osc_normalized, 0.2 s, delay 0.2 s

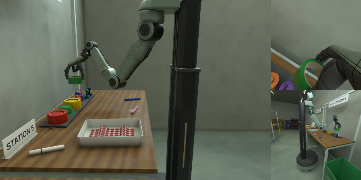R 611 -296 1021, 1 0 -100, 100 -6 1, 99, tips 19 -2 150, 31 116 151, 8 116 150, -13 52 68. Base. Camera 162 1138 1246, 0 -98 -22, -100 0 1

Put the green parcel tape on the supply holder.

[-0.007, 0.347, 0.008, -0.001, -0.003, 0.155, -0.45, 0.000, 0.000, 0.000, 0.000, 0.000, 0.000, 0.000, 0.000, 0.000, 0.000, 0.000, 0.000, 0.000, 0.000, 0.000]
